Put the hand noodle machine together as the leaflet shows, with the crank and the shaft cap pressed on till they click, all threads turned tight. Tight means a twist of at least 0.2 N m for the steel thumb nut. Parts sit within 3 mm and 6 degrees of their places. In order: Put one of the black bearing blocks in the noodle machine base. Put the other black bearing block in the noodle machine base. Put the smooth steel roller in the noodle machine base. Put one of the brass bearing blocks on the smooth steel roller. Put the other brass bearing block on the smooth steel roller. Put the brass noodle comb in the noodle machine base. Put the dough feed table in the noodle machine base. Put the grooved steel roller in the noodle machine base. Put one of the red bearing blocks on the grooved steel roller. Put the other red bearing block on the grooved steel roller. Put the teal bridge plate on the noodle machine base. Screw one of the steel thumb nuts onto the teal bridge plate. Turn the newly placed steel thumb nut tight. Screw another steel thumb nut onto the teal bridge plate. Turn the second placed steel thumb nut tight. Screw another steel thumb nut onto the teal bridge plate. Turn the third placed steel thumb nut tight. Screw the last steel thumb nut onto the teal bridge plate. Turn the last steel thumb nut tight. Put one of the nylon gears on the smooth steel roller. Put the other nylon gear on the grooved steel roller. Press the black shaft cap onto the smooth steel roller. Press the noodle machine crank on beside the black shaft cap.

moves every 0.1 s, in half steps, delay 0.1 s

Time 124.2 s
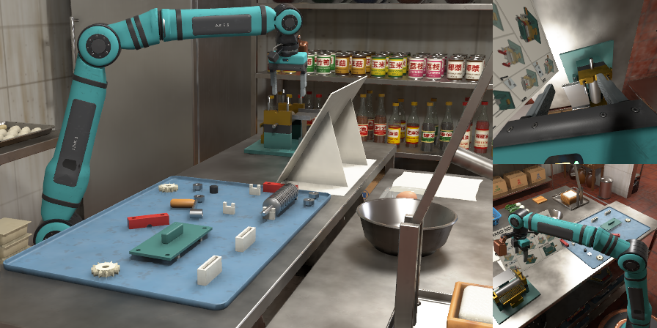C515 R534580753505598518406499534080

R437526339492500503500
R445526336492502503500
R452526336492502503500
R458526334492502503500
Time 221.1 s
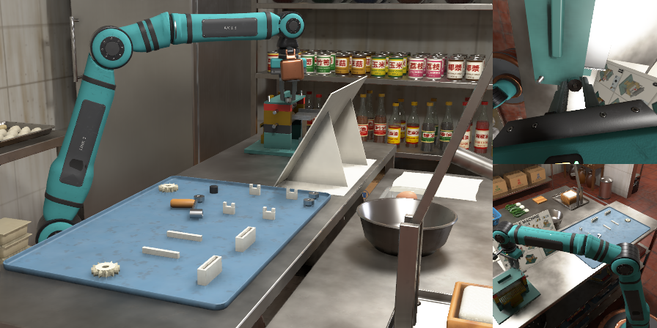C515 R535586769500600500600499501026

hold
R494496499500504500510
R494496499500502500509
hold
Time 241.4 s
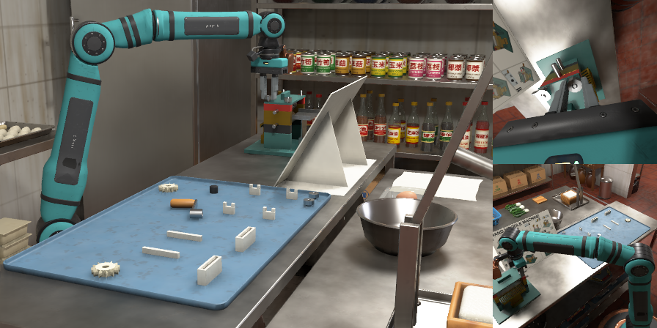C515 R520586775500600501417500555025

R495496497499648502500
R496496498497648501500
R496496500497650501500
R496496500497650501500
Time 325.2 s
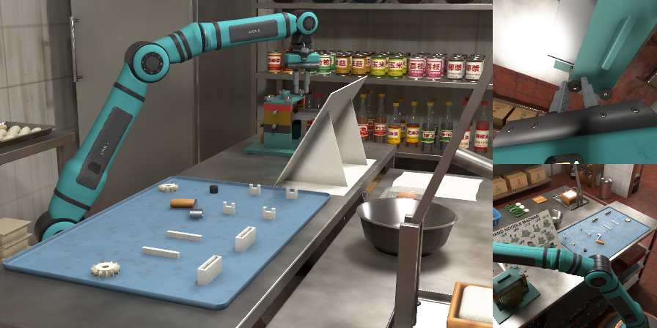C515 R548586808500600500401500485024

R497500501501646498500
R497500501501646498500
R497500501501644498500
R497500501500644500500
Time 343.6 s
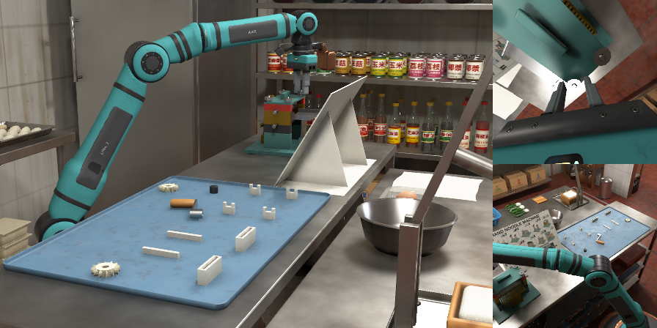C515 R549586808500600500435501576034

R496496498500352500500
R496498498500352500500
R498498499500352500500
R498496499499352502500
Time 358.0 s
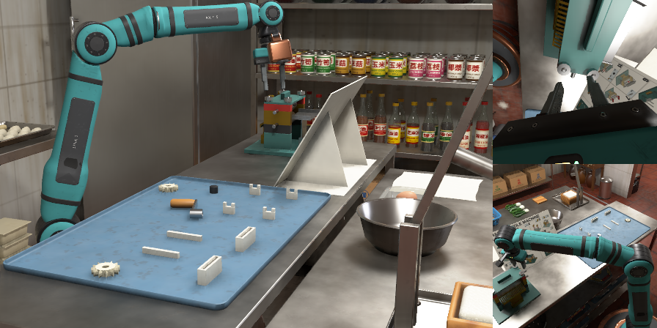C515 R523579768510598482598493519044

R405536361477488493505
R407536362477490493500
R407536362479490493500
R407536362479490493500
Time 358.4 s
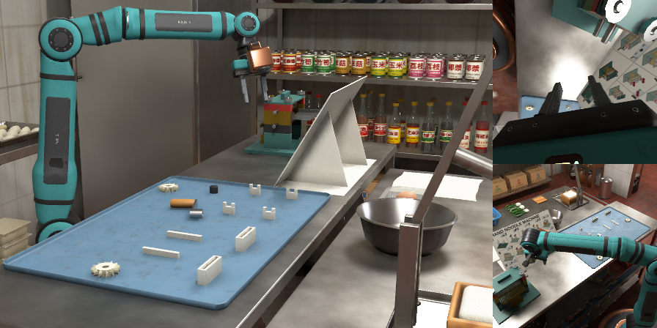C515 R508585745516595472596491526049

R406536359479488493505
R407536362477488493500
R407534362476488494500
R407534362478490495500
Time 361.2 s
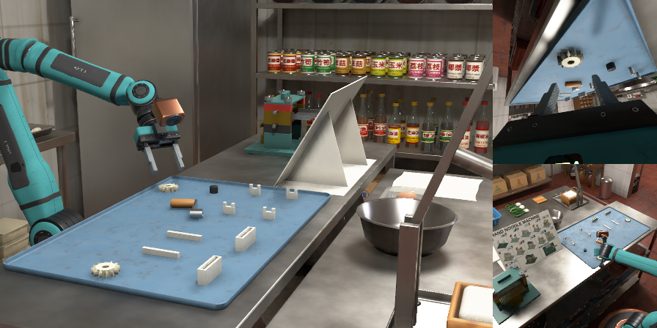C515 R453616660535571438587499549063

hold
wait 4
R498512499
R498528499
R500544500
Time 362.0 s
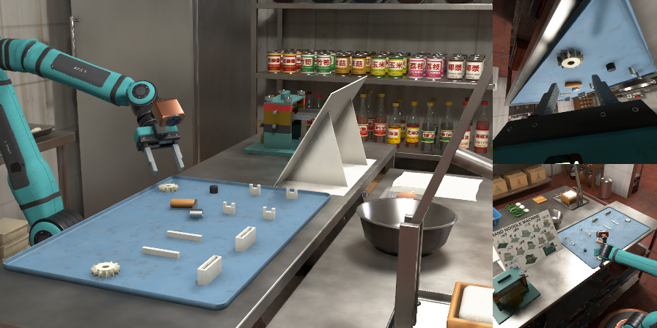C515 R453617660535571438587499549063

R500550500
R499548502
R497538501499500502500
hold
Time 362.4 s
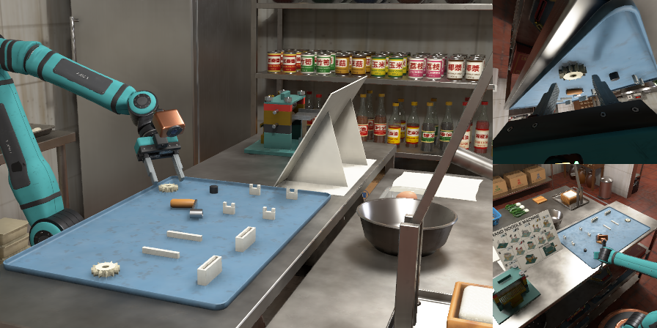C515 R453624660535571438587500549063

R499510502
hold
R500500500500500500460
R500498500500500500460
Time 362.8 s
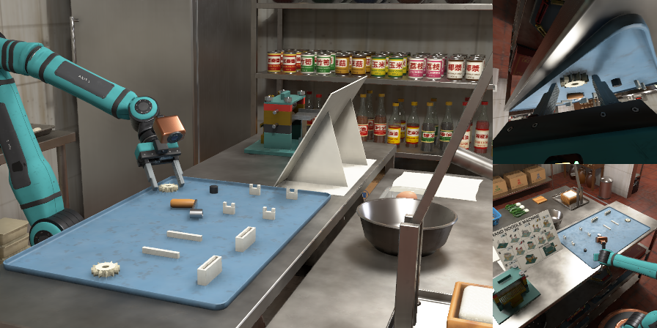C515 R453627660534571438587500549063

R498498499500500500460
R497498501500500500490
R497498501500500500490
R499498502500500500490
hold
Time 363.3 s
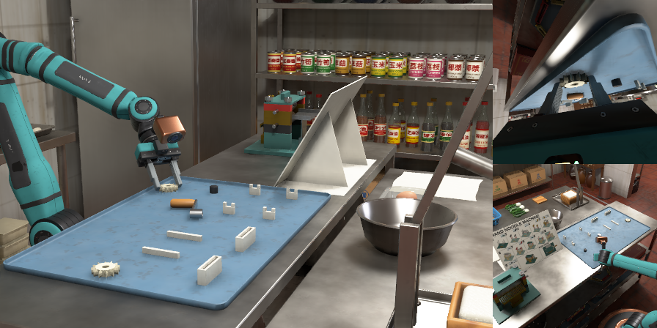C515 R453628660534571438587500549050

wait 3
R499478502
R502460505503500499500
R519446528515504497500
R540446557531508493500
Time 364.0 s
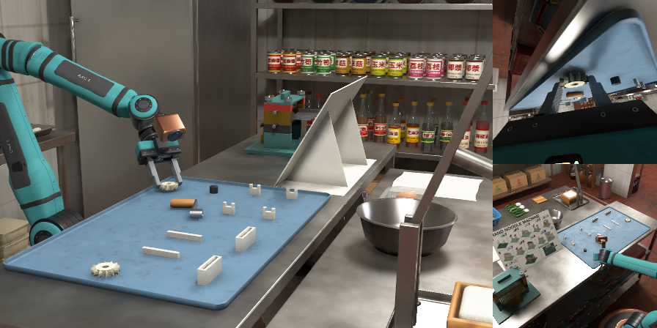C515 R453625660534571438587500549050

R569456590548512491500
R585472614561516491500
R596482628567518492500
R601488636573520495500
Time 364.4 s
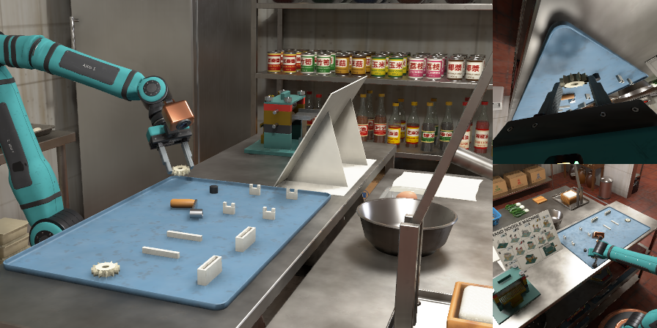C515 R462618672534581452590487542050

R602488638574522496500
R601486640575522498500
R601484640574522500500
R601484640572522504500
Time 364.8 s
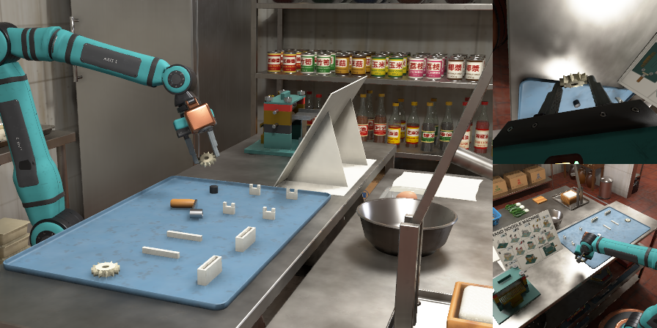C515 R478616693532593483593471522050

R601482640573524506500
R599482639574524509500
R599480639573524511500
R600478637572522513500
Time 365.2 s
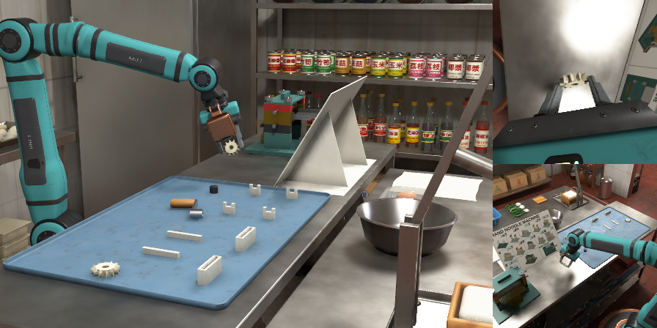C515 R494614716529594517596471497050

R600476637572522517500
R599476635571520519500
R591476628564518520500
R580480620554514517500
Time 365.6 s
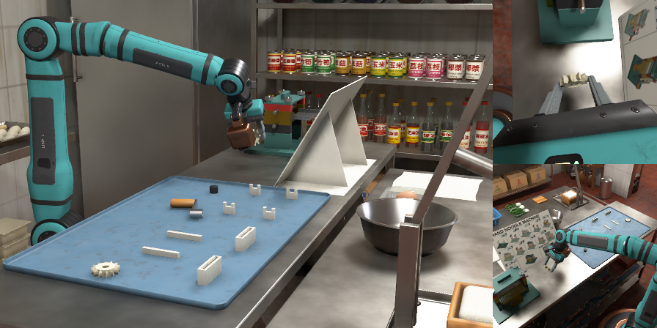C515 R510611738526584548596485476050

R559484600537510510500
R539490577521506507500
R521492547
hold
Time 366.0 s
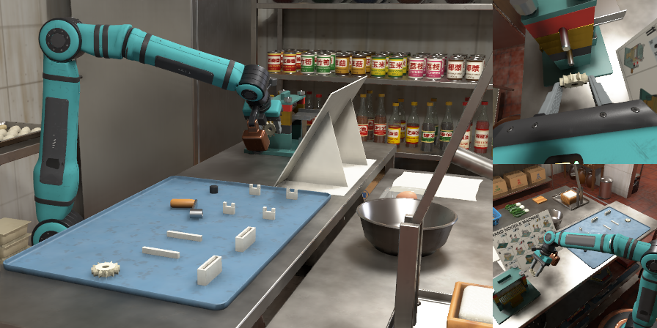C515 R522608755523572565595499468050

R501498507503500499500
hold
R497498501
hold
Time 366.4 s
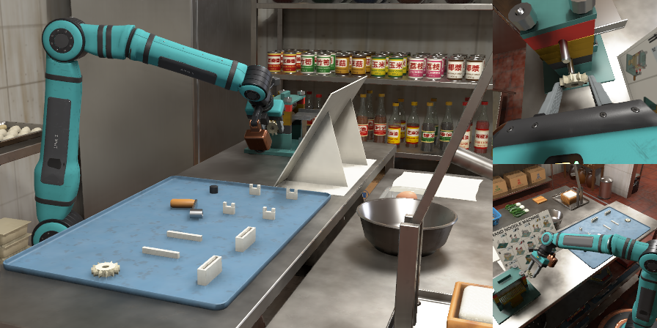C515 R523608758523571567594500467050

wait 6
R496496498
hold
hold
R499496506
R501496516
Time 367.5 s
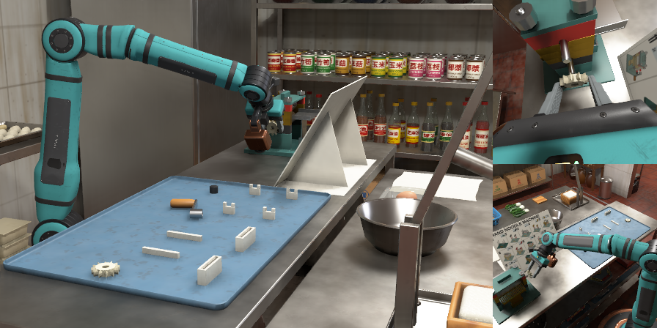C515 R523608758523571567594500467050

R504496527
R508498533
R508498536
R509496534
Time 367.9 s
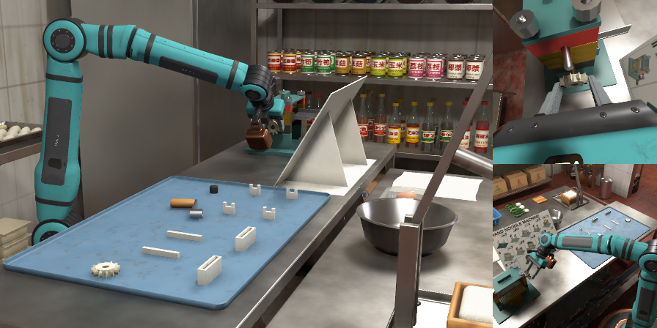C515 R524608762523571567594500467050

R506496523
R503496513
hold
hold
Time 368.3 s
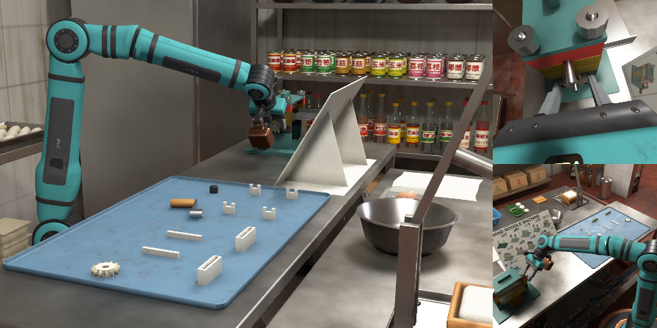C515 R525608766523571567594500467050

hold
R497498501500500500510
R498498499500500500507
hold
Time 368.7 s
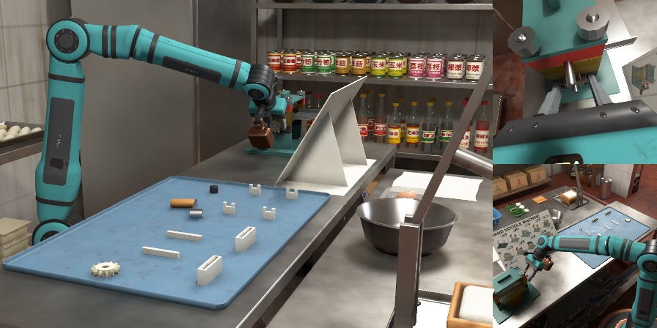C515 R525608767523571567594500467059

R498496499
hold
hold
R490498479
R481498454
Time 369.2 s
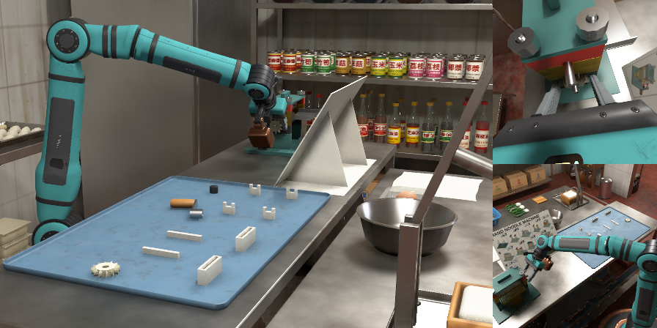C515 R525608767523571567594500467057

R470498419496500503500
R458498390494502508500
R450500366486502513500
R442502351480504517500
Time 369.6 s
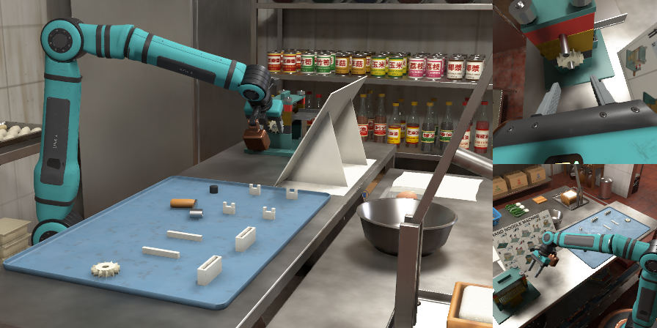C515 R521608754522573565594501467057

R441502341476504519500
R438502337476504521500
R437502335473504522500
R437504335473504522500
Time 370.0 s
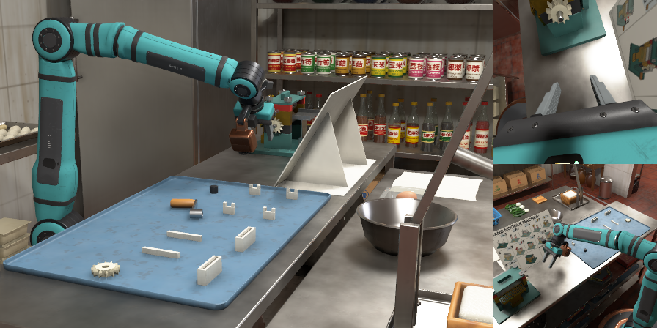C515 R512609728516582556593507464057

R437502335473506522500
R437502335473506522503
R437502335471506521500
R437502335471506521500
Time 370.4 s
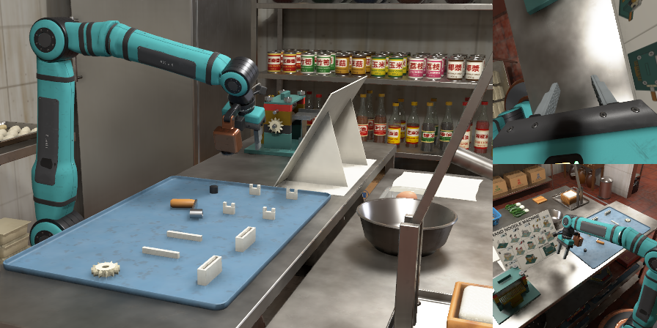C515 R502609702507590543591512460060

R437502335471506521500
R437500335471506521500
R437500335471506521500
R437500335471506521500
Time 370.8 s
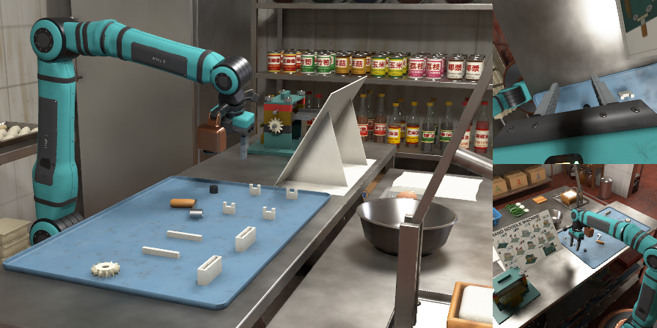C515 R492610675498596529588515455060

R438500333471506521500
R438498333469506520500
R436500332469506520500
R437498335470506518500
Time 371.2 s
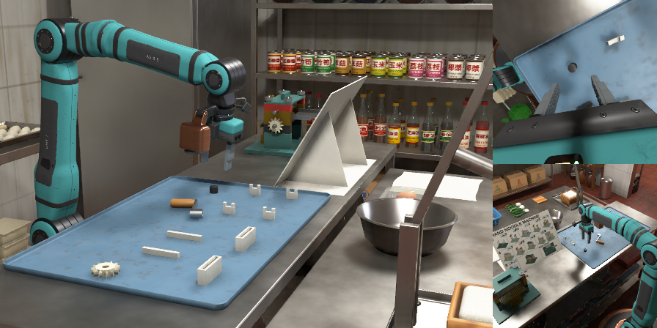C515 R483610648488598514584518449060

R437498335470506518500
R437498335468506517503
R437496335468506517500
R437496335468506517500
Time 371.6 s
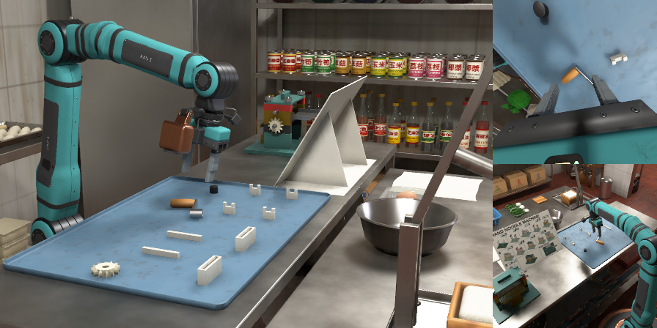C515 R473610621479598499581517444063

R437496335468506517500
R440496334468506517500
R439496335467506517500
R439494335467506517500
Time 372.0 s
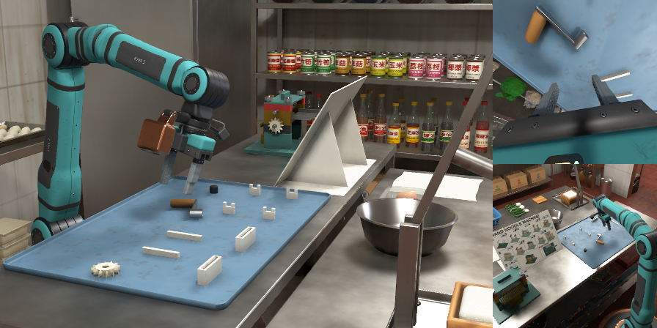C515 R463610595470594485577515438063

R439494335468506515500
R439494335468504515500
R439494335468504515500
R439494335468504515500
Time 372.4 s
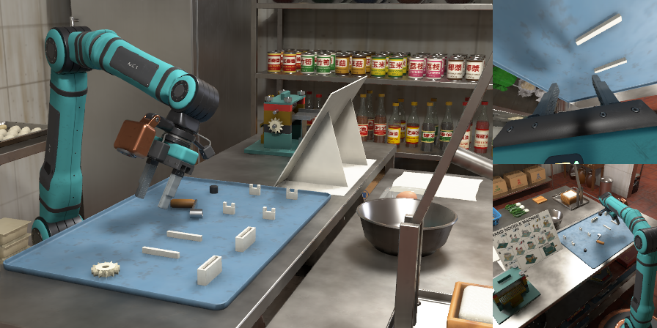C515 R453610568462587471574510434063

R441494336468504515500
R440494338468504515500
R445502350469504513500
R451514369471504512500
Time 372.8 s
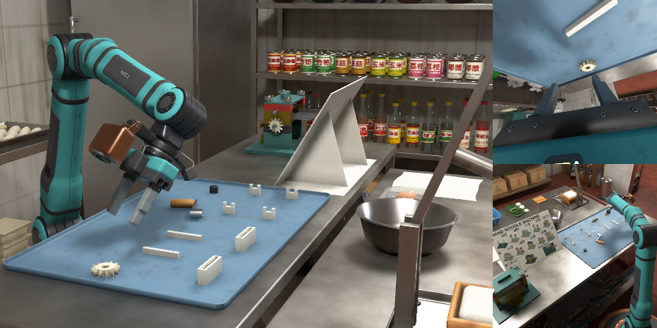C515 R444609542454578458572505430063

R466528408
R481540450487500504500
R492532480
hold
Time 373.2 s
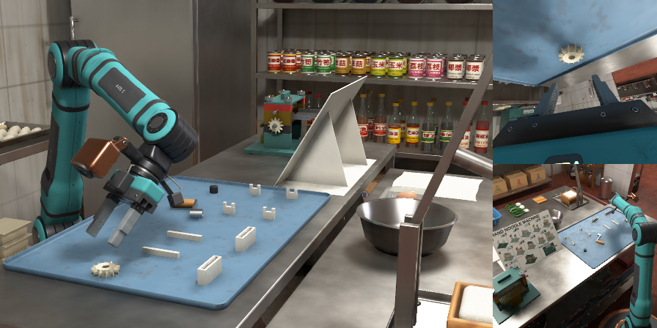C515 R438615527450572451570500429063

R500504500
hold
hold
hold
hold
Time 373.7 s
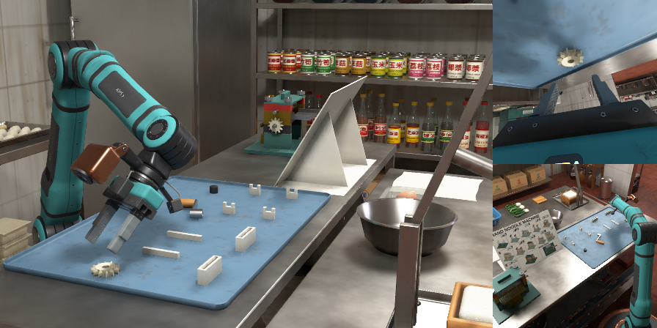C515 R438616526450571450571500429063

hold
R502496505
hold
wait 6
R498512504
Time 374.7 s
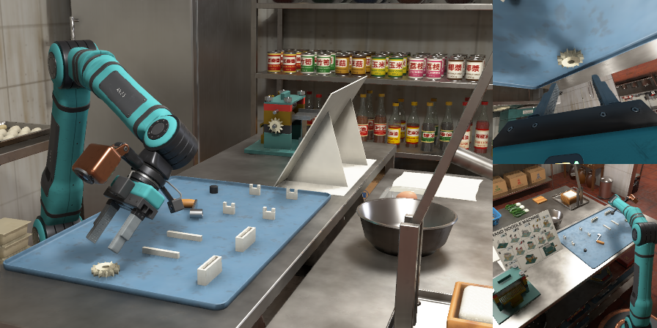C515 R439616527450571450571500429063

R501528503
R501544503500502500500
R501552503
R498548504
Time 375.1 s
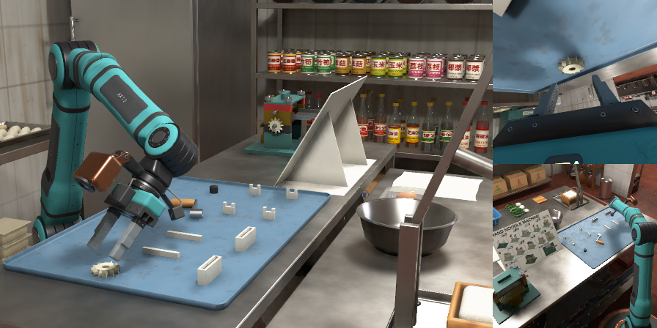C515 R439621527450571450570500429063

R498538504
R499522502
R499510502
hold
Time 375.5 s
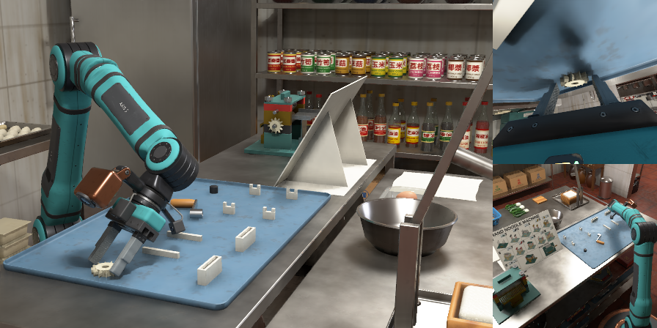C515 R439627527450571450570500429063

R498498504500500500460
R498496504500500500460
R499496502500500500460
R499496502500500500490
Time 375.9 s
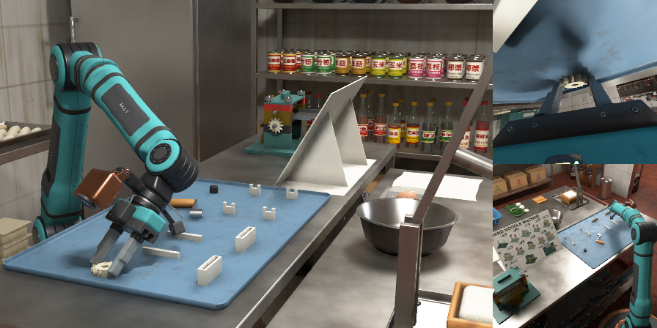C515 R439628527450571450570500429050

R499496502500500500490
R499496502500500500490
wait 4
R500476504
R503456513502500501500
R514440543508500497500
